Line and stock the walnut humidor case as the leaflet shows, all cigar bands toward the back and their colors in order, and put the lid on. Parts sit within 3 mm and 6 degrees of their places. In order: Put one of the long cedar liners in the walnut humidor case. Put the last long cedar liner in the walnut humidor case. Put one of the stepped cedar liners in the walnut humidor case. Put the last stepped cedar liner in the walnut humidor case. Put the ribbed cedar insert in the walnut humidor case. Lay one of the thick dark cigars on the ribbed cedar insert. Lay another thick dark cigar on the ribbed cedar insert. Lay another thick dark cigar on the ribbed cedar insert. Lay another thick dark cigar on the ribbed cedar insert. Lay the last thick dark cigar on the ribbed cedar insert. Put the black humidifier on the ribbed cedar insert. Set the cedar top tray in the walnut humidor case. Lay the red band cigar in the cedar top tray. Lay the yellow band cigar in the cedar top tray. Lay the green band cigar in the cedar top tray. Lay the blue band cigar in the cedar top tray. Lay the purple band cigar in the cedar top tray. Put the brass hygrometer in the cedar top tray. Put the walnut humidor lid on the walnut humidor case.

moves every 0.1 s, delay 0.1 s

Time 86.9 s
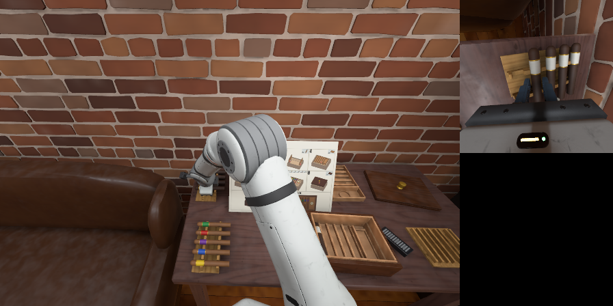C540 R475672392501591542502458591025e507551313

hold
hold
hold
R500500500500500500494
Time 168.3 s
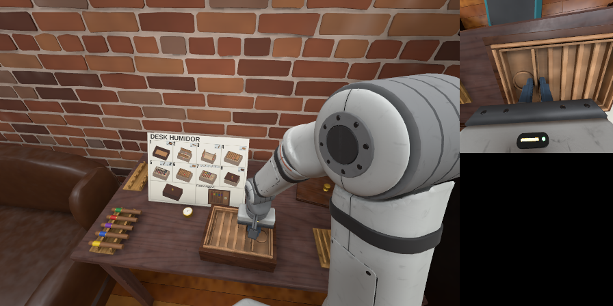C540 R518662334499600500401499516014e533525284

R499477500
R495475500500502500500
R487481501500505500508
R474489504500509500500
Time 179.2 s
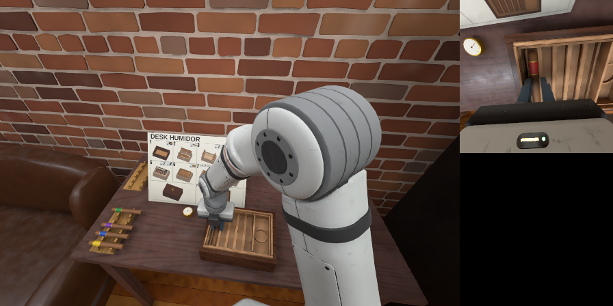C540 R487661338500600500599500485019e519530289

R502492500
R501487500
R499481499
R495479499500498500503
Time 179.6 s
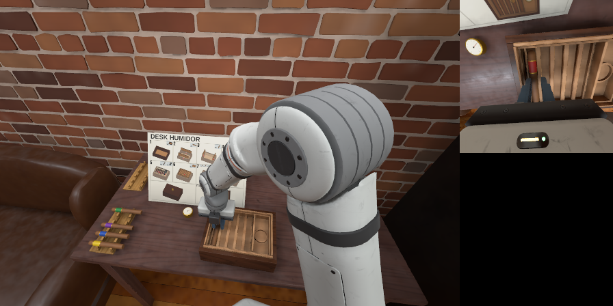C540 R488658338500600500599500485019e520529287

R485485498500493500500
R473493498500488500500
R460499496500482500500
R451501495500477500500
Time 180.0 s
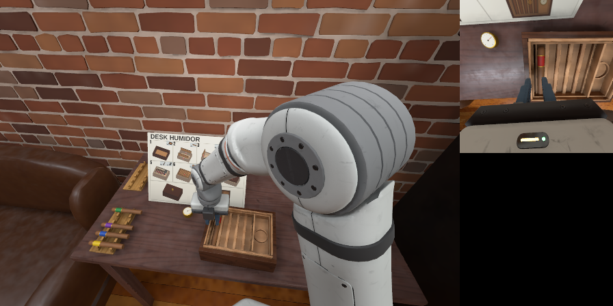C540 R481651338500600501600500494022e520527283

R446501495500475500500
R445501495499475500500
R445501494499475501500
R445502494500474501500
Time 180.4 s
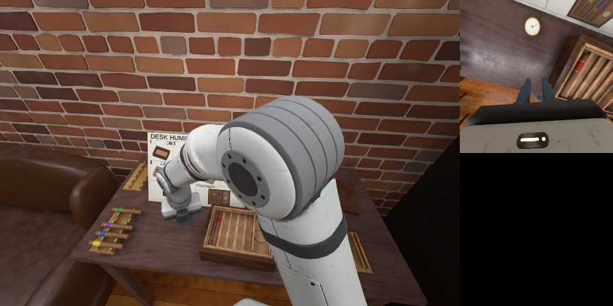C540 R459652336501600500595499530022e508532286

R445501494500474500500
R445501495500475500500
R445501495500475501500
R445502495500475501500
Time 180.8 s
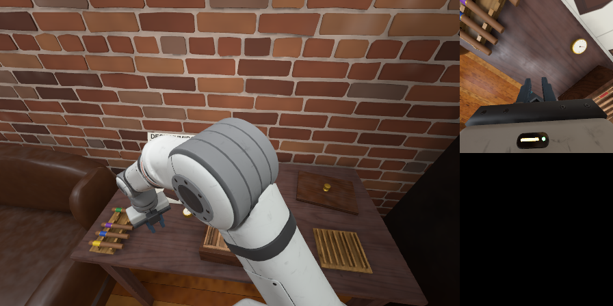C540 R435652333501600500577499564022e495540287

R445502494500475501500
R445501494500475500500
R446501494500475500500
R447502495500476501500
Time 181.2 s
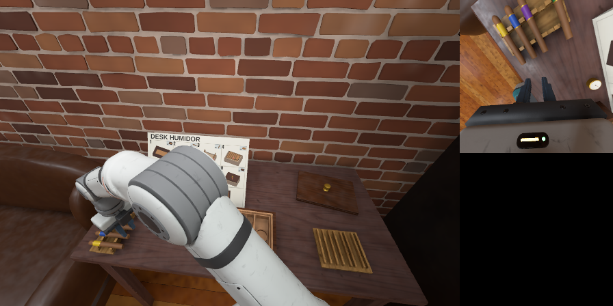C540 R410653330501600500547500588022e481551288

R455505496499479501500
R464509497500483501500
R477515498500489501500
R487518498500495500500
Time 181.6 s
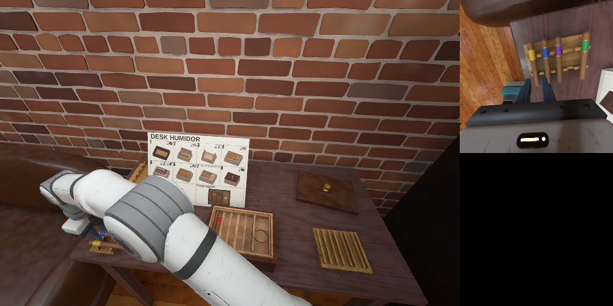C540 R391655329500600500517500599022e469565289

R495514500500498500500
R499509500
hold
R500501500
